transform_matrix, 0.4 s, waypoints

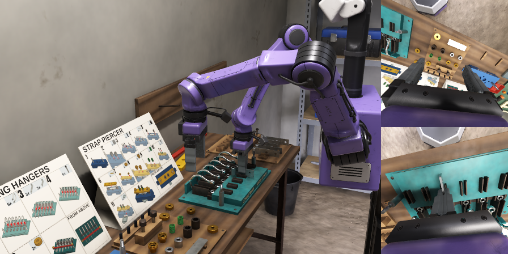R 403 -124 63, 0 0 -100, 20 98 0, 3. L 479 284 261, 0 0 -100, 0 100 0, 94. Base. Camera 177 1411 759, 26 -91 -32, -96 -26 -2
right matrix: -0.979 0.203 -0.003 0.403 0.203 0.979 0.000 -0.124 0.003 0.000 -1.000 0.063; gripper: 0.003
left matrix: -1.000 0.000 0.000 0.479 0.000 1.000 0.000 0.284 0.000 0.000 -1.000 0.261; gripper: 0.094
base: 0.000 0.000 0.000

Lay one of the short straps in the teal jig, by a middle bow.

right matrix: -0.980 0.201 0.003 0.415 0.201 0.980 -0.004 -0.127 -0.003 -0.003 -1.000 0.058; gripper: 0.000
